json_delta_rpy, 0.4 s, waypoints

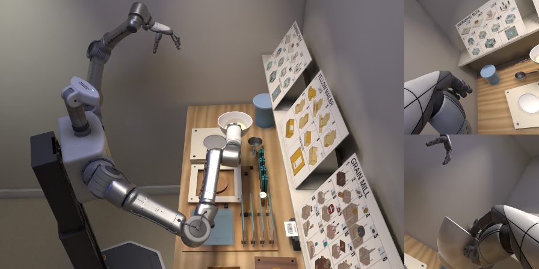R 697 -53 298, 37 64 -67, 33 58 74, 0, tips 18 47 133, 26 63 134, 5 62 134, -11 47 60. L 544 408 563, 0 0 -100, -100 0 0, 104, tips 9 10 133, 25 -112 135, 6 -113 135, -11 -113 131. Base. Camera 133 -1331 1432, 24 74 -63, 93 -35 -6

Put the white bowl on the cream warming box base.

{"right": {"position": {"x": 12.5, "y": 125.8, "z": -31.2}, "rotation": {"roll": 1.3, "pitch": -1.8, "yaw": 11.2}, "thumb": {"thumb_x": -0.9, "thumb_y": 24.8, "thumb_z": -11.6}, "index": {"index_x": -3.8, "index_y": -16.6, "index_z": -7.2}, "middle": {"middle_x": 0.1, "middle_y": -14.6, "middle_z": -8.6}, "ring": {"ring_x": 0.0, "ring_y": 0.1, "ring_z": 0.0}}, "left": {"position": {"x": -0.6, "y": 0.7, "z": 0.1}, "rotation": {"roll": 0.0, "pitch": -0.1, "yaw": 0.0}}}
